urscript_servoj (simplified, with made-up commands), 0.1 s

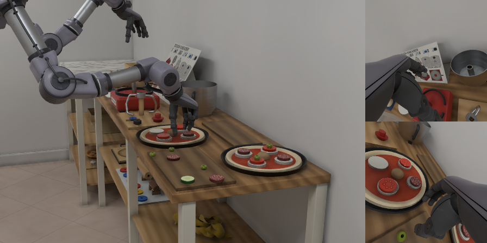R joints 12 27 87 40 -66 -23, 538 -409 82, 0 -1 -100, 94 35 0, 51, tips 14 14 125, 23 80 126, 5 80 125, -11 40 66, -27 38 59. L joints 41 -12 97 155 95 -163, 650 114 344, 13 -2 -99, -92 -39 -11, 96, tips 15 12 123, 26 -105 124, 5 -106 125, -16 -106 122, -40 -102 103. Torso joints 577. Base. Camera -282 -1669 512, 53 81 -26, 84 -55 0
right: servoj([0.2166, 0.4650, 1.5237, 0.7013, -1.1460, -0.4097])
right: rq_move(121)
right: set_thumb([0.014, 0.014, 0.125])
right: set_index([0.023, 0.080, 0.126])
right: set_middle([0.005, 0.080, 0.125])
right: set_ring([-0.011, 0.040, 0.066])
right: set_little([-0.027, 0.038, 0.059])
left: servoj([0.7122, -0.2139, 1.6939, 2.7064, 1.6624, -2.8536])
left: rq_move(0)
left: set_thumb([0.015, 0.012, 0.123])
left: set_index([0.026, -0.105, 0.124])
left: set_middle([0.005, -0.106, 0.125])
left: set_ring([-0.016, -0.106, 0.122])
left: set_little([-0.040, -0.102, 0.103])
set_torso([0.577])
set_base([0.000, 0.000, 0.0000])

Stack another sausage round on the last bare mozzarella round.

right: servoj([0.1037, 0.6237, 1.5726, 0.8909, -1.0844, -0.4396])
right: rq_move(120)
right: set_thumb([0.015, 0.014, 0.125])
right: set_middle([0.005, 0.081, 0.125])
right: set_little([-0.027, 0.038, 0.060])
left: servoj([0.7110, -0.2159, 1.6949, 2.7035, 1.6613, -2.8542])
